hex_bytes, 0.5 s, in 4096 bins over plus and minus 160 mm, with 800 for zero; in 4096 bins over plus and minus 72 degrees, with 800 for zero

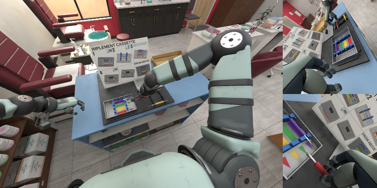R 0 512 345, 3 99 -10, -33 10 94, 8, tips 12 29 105, 20 49 106, 5 50 106, -8 35 50. L -328 452 221, 0 100 0, -64 0 -77, 22, tips 12 -22 105, 20 -57 105, 6 -57 106, -8 -34 55. Base. Camera 595, 0 81 59, 100 0 0

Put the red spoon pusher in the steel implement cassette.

D6570684192E7FC7F7FFF8008008008008008008008008008008008007FE804801800800800B84800800800800800800800800800800800800800800800
